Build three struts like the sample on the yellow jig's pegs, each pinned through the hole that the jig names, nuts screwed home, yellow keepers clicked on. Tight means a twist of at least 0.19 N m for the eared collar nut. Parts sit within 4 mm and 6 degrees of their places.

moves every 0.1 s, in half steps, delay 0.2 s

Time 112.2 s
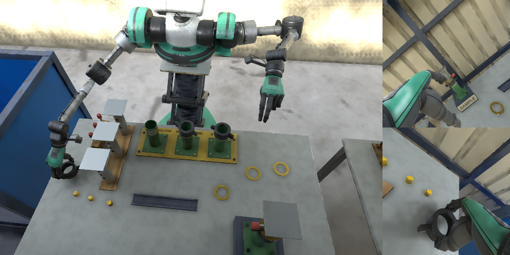C555 R351751374499600500475500403067t514505625i524588626m506586625r490541557l478541551e381695479 L565673389489588454521548585095t515508624i523398626m506398625r490460566l478461559e617659506

R539384531500466498500
R547388534500468498500
R554392537500468500500
R564398539500466500500
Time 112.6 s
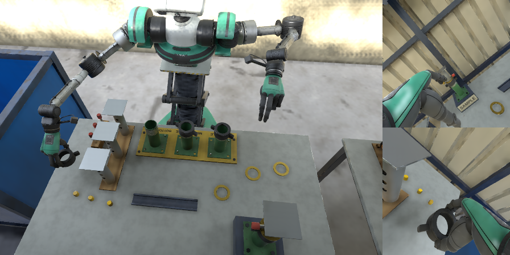C555 R358729379499600500497500400067t514505625i524588626m506587625r490542556l478541551e374691486 L565673389489588454521548585095t515508624i523398626m506398625r490460566l478461559e617659506

R571404542502466498500
R579414543502468498500
R587422544500468498500t504541493r500501500
R596434547500466498500
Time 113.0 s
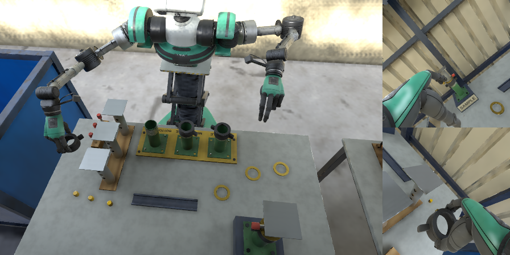C555 R371710387499600500520500402067t515505625i524588626m506587625r490542556l478541551e371687490 L566673390489588454521548585095t515508624i523398626m506398625r490460566l478461559e617659506

R602446548502466498500e492488511
R605462546502468500500
R609474545502468500500
R613486544502468498500
